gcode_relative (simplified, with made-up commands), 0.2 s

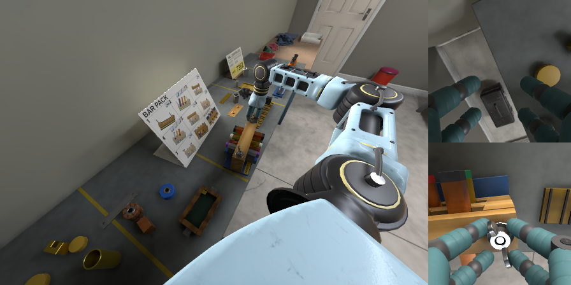R 442 -509 134, -1 0 -100, 44 -90 0, 13, tips 18 -15 132, 19 14 131, -19 17 132, -19 -14 131. L 401 510 181, 0 0 -100, 1 -100 0, 38, tips 19 27 131, 19 -26 131, -19 -27 131, -19 27 132. Base. Head -35 50. Camera 116 -44 581, 53 -38 -76, -58 -81 0

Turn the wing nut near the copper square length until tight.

T1 G91 G1 X0.9 Y-0.2 Z0.2 A-0.3 B-0.4 C-3.1 S0.0
T1 M100 (middle) 0.0 -1.0 -1.0
T2 G91 G1 X0.0 Y0.0 Z0.0 A0.0 B0.0 C0.0 S38.2
